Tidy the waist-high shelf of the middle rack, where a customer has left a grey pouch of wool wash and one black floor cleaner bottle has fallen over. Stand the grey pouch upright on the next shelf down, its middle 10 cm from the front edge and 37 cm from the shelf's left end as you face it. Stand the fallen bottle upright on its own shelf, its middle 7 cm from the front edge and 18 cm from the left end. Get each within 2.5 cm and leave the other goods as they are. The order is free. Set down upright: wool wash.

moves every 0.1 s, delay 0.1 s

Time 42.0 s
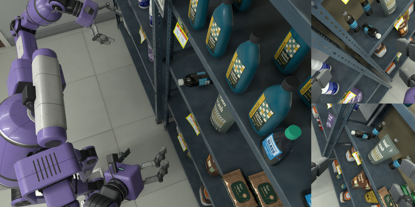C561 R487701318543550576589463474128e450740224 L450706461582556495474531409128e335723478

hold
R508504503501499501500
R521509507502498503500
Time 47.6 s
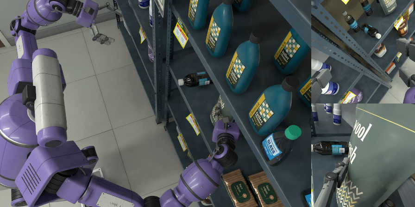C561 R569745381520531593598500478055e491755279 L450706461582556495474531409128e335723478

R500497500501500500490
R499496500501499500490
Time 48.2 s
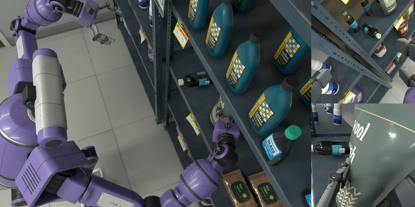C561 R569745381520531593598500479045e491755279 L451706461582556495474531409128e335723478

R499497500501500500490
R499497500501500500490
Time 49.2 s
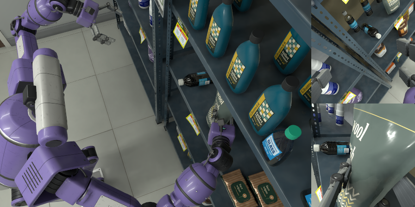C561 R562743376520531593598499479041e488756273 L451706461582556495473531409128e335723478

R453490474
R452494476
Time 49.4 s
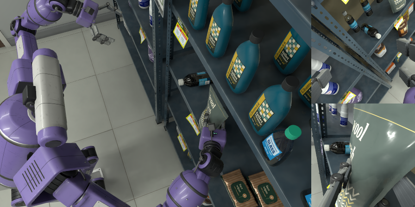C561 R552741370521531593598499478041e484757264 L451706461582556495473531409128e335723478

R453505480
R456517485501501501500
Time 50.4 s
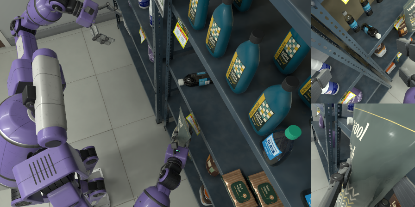C561 R524779367528531591595500470040e454775247 L450706461582556495474531409128e335723478

R495550510500504500500
R496548510500505500500
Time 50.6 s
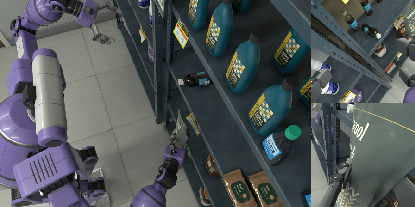C561 R523791369531531590595500467040e450781250 L451706461582557495474531409128e335723478

R498549511500506500500
R500548513501506500500
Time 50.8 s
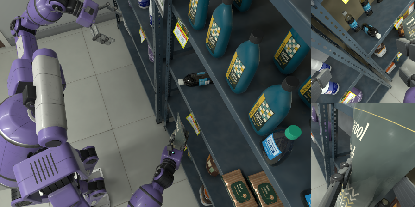C561 R523802372535531589593500464040e446786253 L451706461582557496474531409128e335723478

R503548514501507500500
R507548514500507500500
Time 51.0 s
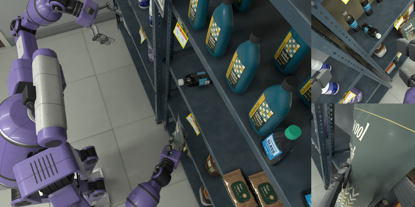C561 R523814375539530587591500459040e443791258 L451706461582557496474531409128e335723478

R514545515500508500500
R521541516500509501500
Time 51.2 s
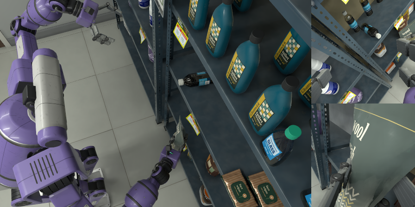C561 R525825378543530585589500454040e440795264 L450706461582557496474531409128e335723478

R531534516500510501500
R539527516500510500500
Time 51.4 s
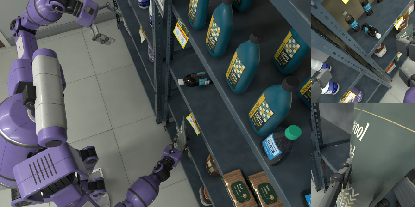C561 R530834382549531582586501448040e441798271 L451706461582557496474531409128e335723478

R545519516500511500500
R548515516500511500500
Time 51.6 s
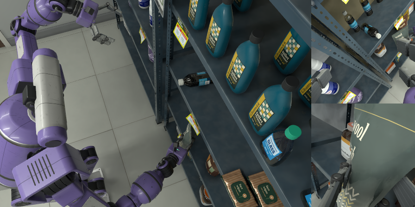C561 R540840386555530578581500442040e445800279 L451706461582557496474531409128e335723478

R550511516500511500500
R549509515500512500500
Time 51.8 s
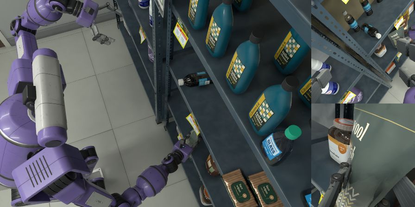C561 R550844389562530573576500435040e451799289 L451706461582557496474531409128e335723478

R541507513500511500500
R531505510500509500500
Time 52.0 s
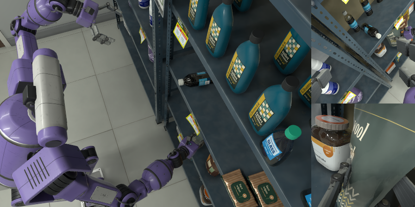C561 R560846393568530567570500429040e457797298 L451706461582557496474531409128e335723478

R517508506500505501500
R507511501
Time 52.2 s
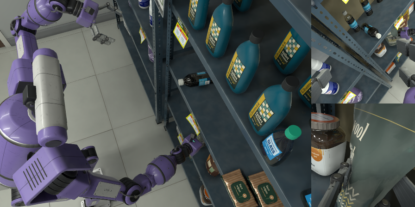C561 R565848395571531563566500425040e462794305 L451706461582557496474531409128e335723478

R502510497
R501505498
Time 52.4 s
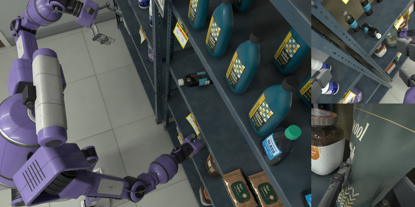C561 R566850395572531563566500425040e468790307 L451706461582556496474531409128e335723478

R500504499500500500500
hold
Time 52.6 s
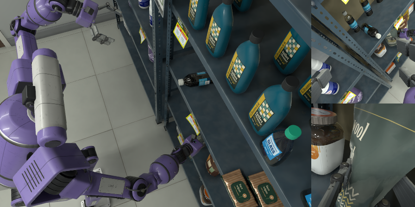C561 R567851395572530563566501425040e470788307 L450706461582556496474531409128e335723478

hold
hold
R500503499499500500539 L507513499498499498476
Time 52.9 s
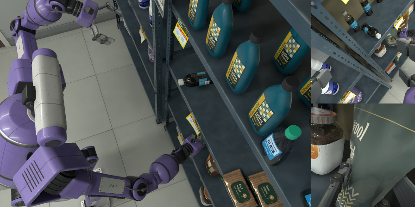C561 R567851395572530563566500425040e470788307 L450706461582556495474531409128e335723478

L514527499497498496500
L519538497495498495500
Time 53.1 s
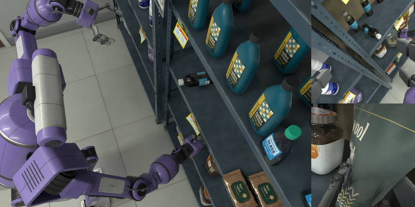C561 R567851395572531563566500425040e470788307 L451708461583555495475531408128e334724478

L523543494494498494500
L525545493494498494500
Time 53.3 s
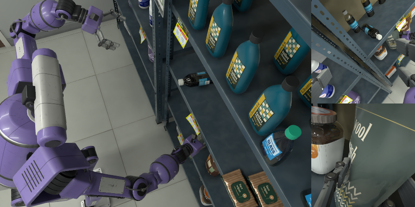C561 R567851395572531563566500425061e470788307 L456716460585552495477528407123e333728477

L526545492493498495500e501508498
R500500500 L529543491493498496500e508502503
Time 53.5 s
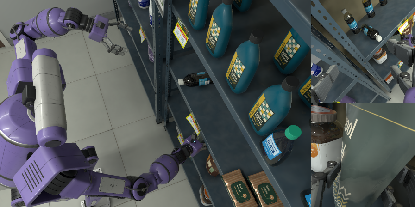C561 R567852395572531562566500425080e470788307 L461726459587548494480525405104e332731476

L531541490493498497500
L534539489493498500500
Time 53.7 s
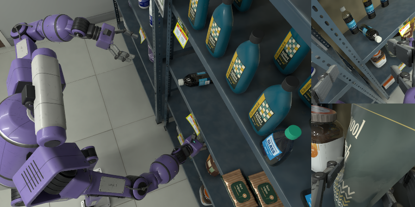C561 R567852395572531562566500425079e470787308 L468735457589545493482520404104e334732477

R499500499 L536535488493497501500
R492500494 L536528487493496503500e542490515
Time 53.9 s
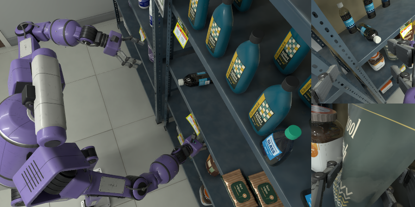C561 R567852395572531562566500425079e470788308 L475744455589544492484515403104e339731479

R485499489e478518480 L533521487494496504500e544486514
R483497486 L529515488496496505500
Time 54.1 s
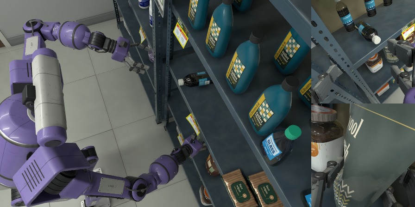C561 R565852394572531562566500425079e468790305 L484751452589545492487510401104e349730483

R484495486 L524510491497496505500
R484497486e481510480 L521507493497496505500e533515503
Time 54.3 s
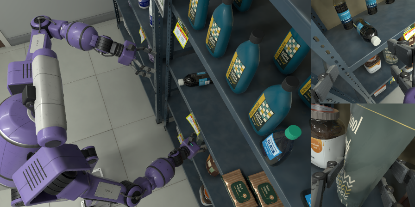C561 R562851391572531562566500425079e462794301 L490754449587548494489506401104e358728485

R485496487e496500473 L519505492497496505500e533525499
R485497487e500496472 L520505491498497505500e533529497
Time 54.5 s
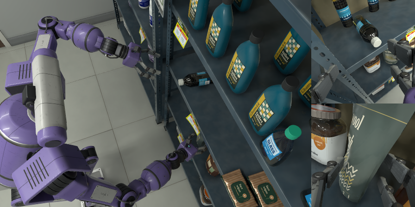C561 R558851387572531562566500425079e457797298 L495756448586551495492504400104e365731486

R480498483e495497469 L525505489498495506500e545534492
R472497477e490496461 L535504486498492509500e564530488
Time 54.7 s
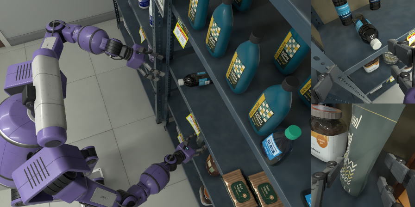C561 R555850384572531562565500424079e458796291 L499757446584554497495502400104e373738485

R469496474 L542503482498491512500e577518484
R473496477 L545501481498490513500
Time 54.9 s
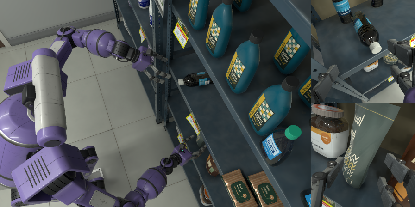C561 R549850379572531562565499424079e456795282 L507758443580560500501500400104e387745483

R480497483 L541499483499489513500
R490498492 L531498487500491510500
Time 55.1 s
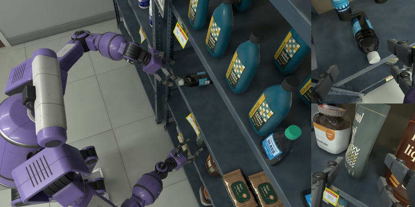C561 R543849374572531562565499424079e453794274 L517759439574568505508498400104e404747478

L520498490500494507500
L509499496500497503500
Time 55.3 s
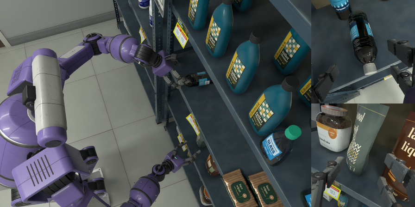C561 R540849372572531562566499425079e451794272 L524758436567573510516499401104e418746473

R500500501 L502499499
hold
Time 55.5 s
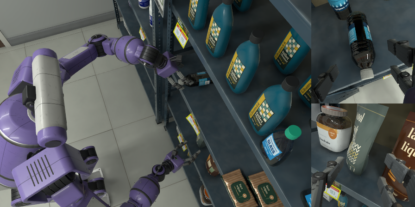C561 R540849372572531562566500425079e451794272 L527758435564576512518500402104e423745471

L500500500500500500500
L500500501
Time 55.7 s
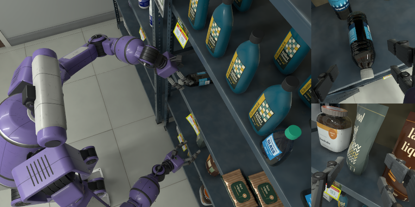C561 R540849372572531562566500425079e451794272 L526758435565575512518500402104e423745471

hold
R500499500 L504502501
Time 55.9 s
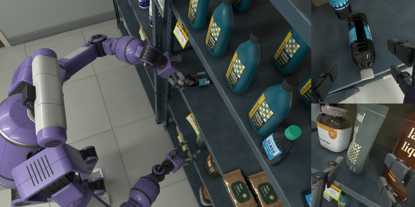C561 R540849372572531562566500425079e451794272 L527758435564576512518500402104e423745471

L514507502
L525513504
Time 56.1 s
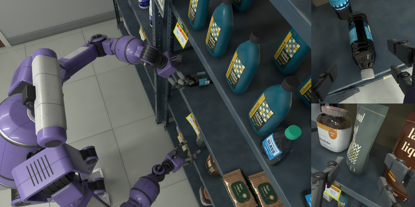C561 R540849372572531562566500425079e451794272 L527758435564576512518500402104e423745471

L534518506
L536520507
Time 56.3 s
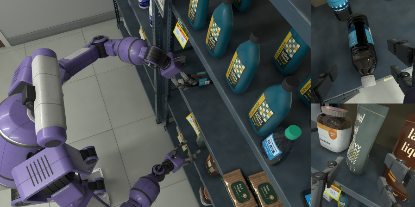C561 R540849372572531562566500425079e451794272 L532761436564576512518500402104e426746469

L532519505
L525515504
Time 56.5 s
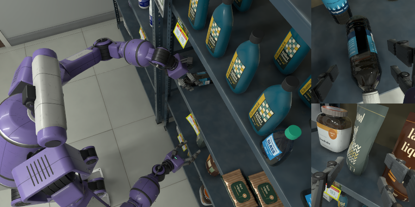C561 R540849372572531562566500425079e451794272 L541765438564576512518500402104e430747465

L516511503
L509507502
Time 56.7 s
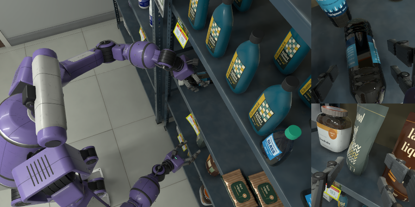C561 R540849372572531562566500425079e451794272 L546769439564576512518500402104e433748463

L504504500
L501501500
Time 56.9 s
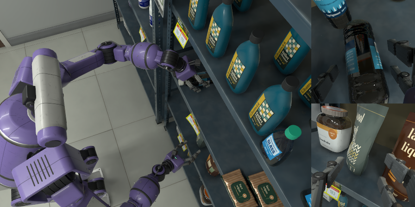C561 R540849372572531562566500425079e451794272 L549771439564576512518500402104e434748462

hold
L500499501500499500460
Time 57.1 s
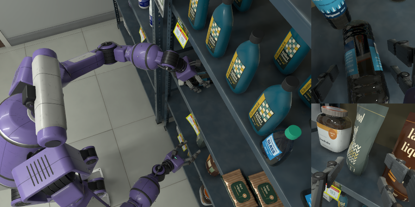C561 R540849372572531562566500425079e451794272 L549771439564576512518500402104e434749461

L500500501500499500460
L500500500500500500460
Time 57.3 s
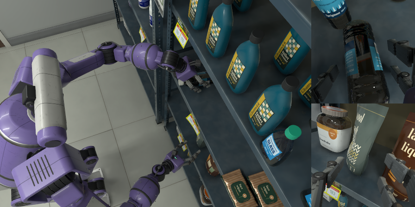C561 R540849372572531562566500425079e451794272 L549771439564576512519500402104e434748461

L500500500500500500460
L500500500500500500460
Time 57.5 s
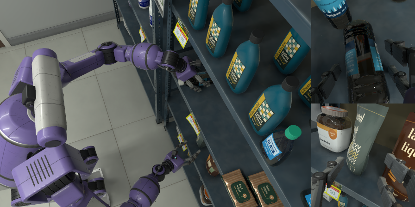C561 R540849372572531562566500425079e451794272 L549771439564576512519500402088e434749461

L500500500500500500471
hold
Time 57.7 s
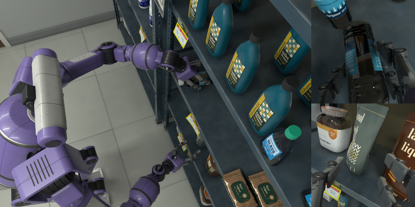C561 R540849372572531562566500425079e451794272 L549771439564576512519500402066e434748461

hold
L500499500
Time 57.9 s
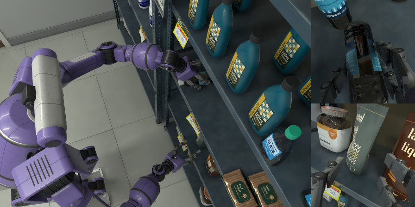C561 R540849372572531562566500425079e451794272 L549771439564576512519500402061e434748461

L500494500
L500489500
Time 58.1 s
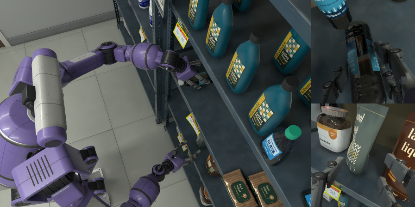C561 R540849372572531562566500425079e451794272 L549771439564576512519500402058e434748461

L501483500
L500483499
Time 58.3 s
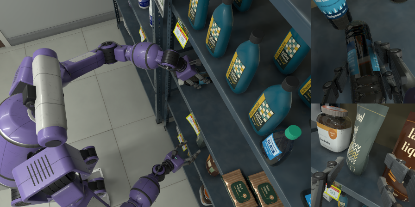C561 R540849372572531562566500425079e451794272 L549769439564576512519500402057e434748461

L499489499
hold
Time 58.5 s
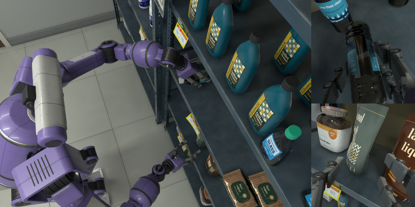C561 R540849372572531562566500425079e451794272 L549766439564576512519500402057e435746461

hold
L491486498508502500500
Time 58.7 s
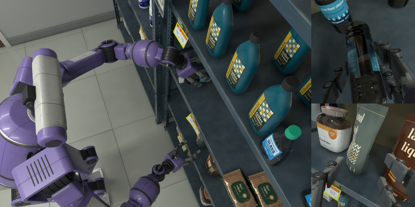C561 R540849372572531562566500425079e451794272 L549765439564576512519500402057e435746462

L481473496516504500500
L477466495518505501500
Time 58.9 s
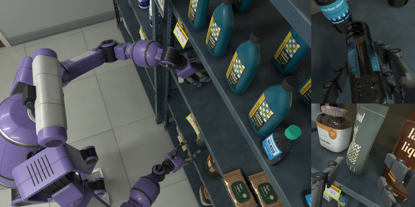C561 R540849372572531562566500425079e451794272 L548764439564575515518505402057e435744462

L479471496519506503500
L488482499523514506500
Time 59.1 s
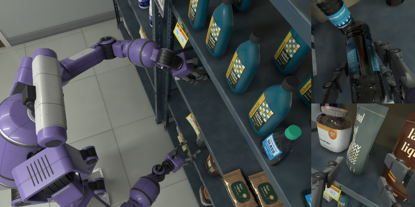C561 R540849372572531562566500425079e451794272 L542756438564573523514518403057e435740464

L497493499527523510500
L500498501530529513500
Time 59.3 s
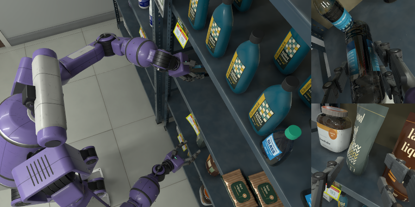C561 R540849372572531562566500425079e451794272 L540752437564571529503535406057e435736465

L499498500533532515500
L499497500534533515500
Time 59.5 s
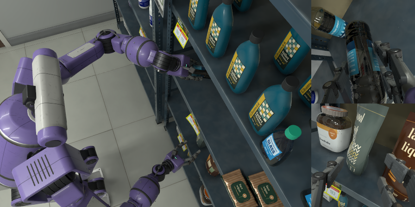C561 R540849372572531562566500425079e451794272 L540752437563571532479555419057e435731466

L499497499534533516500
L499498500534533517500
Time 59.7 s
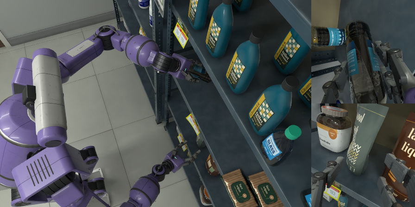C561 R540849372572531562566500425079e451794272 L540752437563570534454569444057e436726467

L499498500534533517500
L499498500534532518500
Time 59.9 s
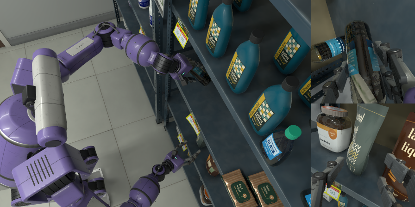C561 R540849372572531562566500425079e451794272 L540752437562569536434571478057e436721467

L499498500534532519500
L500498499534532519500
